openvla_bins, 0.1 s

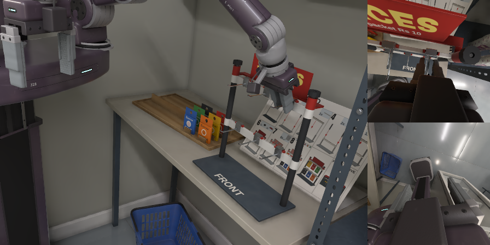R -245 -88 579, -9 91 41, -47 32 -82, 94. L 268 -47 881, 36 69 63, 52 41 -75, 22. Base. Camera 601, 10 -91 -41

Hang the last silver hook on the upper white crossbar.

128 128 128 128 128 128 255 128 128 128 128 128 128 60 128 128 128
